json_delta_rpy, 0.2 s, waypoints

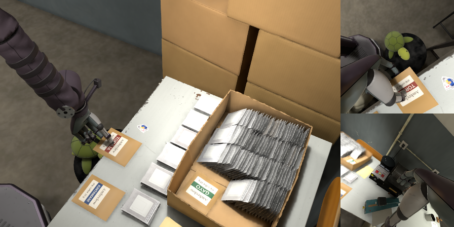R 486 53 478, 0 0 -100, 100 0 0, 114, tips 15 -24 137, 21 109 141, 4 109 141, -13 110 136, -28 111 118. L 434 468 9, 72 -2 -70, 70 -2 72, 23, tips 15 -19 140, 24 -57 141, 6 -56 141, -9 -32 70, -22 -31 62. Camera 924 38 951, -31 53 -79, 87 49 -1

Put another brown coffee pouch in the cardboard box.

{"right": {"position": {"x": 0.1, "y": 0.0, "z": 0.0}}, "left": {"position": {"x": 1.1, "y": 0.5, "z": 1.3}, "rotation": {"roll": -0.1, "pitch": -2.1, "yaw": -0.4}, "grip": 0.11, "thumb": {"thumb_x": 0.0, "thumb_y": -5.8, "thumb_z": 0.0}, "index": {"index_x": 0.0, "index_y": 5.4, "index_z": 0.0}, "middle": {"middle_x": 0.0, "middle_y": 4.9, "middle_z": 0.0}, "ring": {"ring_x": 0.0, "ring_y": 0.0, "ring_z": -0.2}, "little": {"little_x": 0.0, "little_y": -0.2, "little_z": 0.5}}}
